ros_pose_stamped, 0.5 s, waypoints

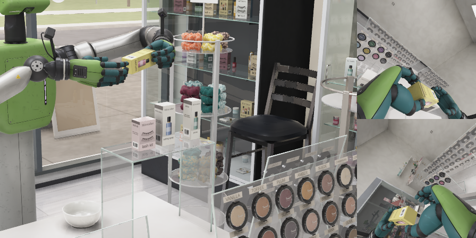R 533 -14 558, 0 100 2, 99 0 -12, 68, tips 15 5 125, 21 88 125, 4 88 125, -12 89 122, -27 91 109. L 536 133 566, 1 -99 -14, -99 -2 10, 34, tips 15 -21 124, 24 -70 126, 6 -71 125, -10 -43 55, -22 -42 51. Camera 1708 -1203 822, -60 76 -25, 78 62 2
right_pose: {position: {x: 0.5325, y: -0.0139, z: 0.5579}, orientation: {x: -0.522, y: -0.465, z: -0.475, w: 0.534}}
right_gripper: {position: 0.0677}
right_thumb: {thumb_x: 0.0150, thumb_y: 0.0053, thumb_z: 0.1245}
right_index: {index_x: 0.0210, index_y: 0.0877, index_z: 0.1252}
right_middle: {middle_x: 0.0040, middle_y: 0.0884, middle_z: 0.1253}
right_ring: {ring_x: -0.0124, ring_y: 0.0887, ring_z: 0.1217}
right_little: {little_x: -0.0272, little_y: 0.0906, little_z: 0.1087}
left_pose: {position: {x: 0.5363, y: 0.1335, z: 0.5659}, orientation: {x: 0.563, y: -0.504, z: 0.440, w: 0.486}}
left_gripper: {position: 0.0341}
left_thumb: {thumb_x: 0.0150, thumb_y: -0.0212, thumb_z: 0.1242}
left_index: {index_x: 0.0236, index_y: -0.0700, index_z: 0.1255}
left_middle: {middle_x: 0.0063, middle_y: -0.0705, middle_z: 0.1253}
left_ring: {ring_x: -0.0104, ring_y: -0.0433, ring_z: 0.0555}
left_little: {little_x: -0.0221, little_y: -0.0416, little_z: 0.0508}

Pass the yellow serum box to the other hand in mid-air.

right_pose: {position: {x: 0.5331, y: -0.0120, z: 0.5579}, orientation: {x: -0.513, y: -0.449, z: -0.485, w: 0.547}}
right_gripper: {position: 0.0679}
right_thumb: {thumb_x: 0.0146, thumb_y: 0.0051, thumb_z: 0.1241}
right_middle: {middle_x: 0.0040, middle_y: 0.0880, middle_z: 0.1253}
right_ring: {ring_x: -0.0125, ring_y: 0.0893, ring_z: 0.1217}
right_little: {little_x: -0.0271, little_y: 0.0902, little_z: 0.1089}
left_pose: {position: {x: 0.5328, y: 0.1324, z: 0.5649}, orientation: {x: 0.553, y: -0.488, z: 0.452, w: 0.502}}
left_gripper: {position: 0.0191}
left_thumb: {thumb_x: 0.0170, thumb_y: -0.0431, thumb_z: 0.1184}
left_index: {index_x: 0.0224, index_y: -0.0588, index_z: 0.1233}
left_middle: {middle_x: 0.0054, middle_y: -0.0601, middle_z: 0.1220}
left_ring: {ring_x: -0.0106, ring_y: -0.0436, ring_z: 0.0553}
left_little: {little_x: -0.0214, little_y: -0.0408, little_z: 0.0514}
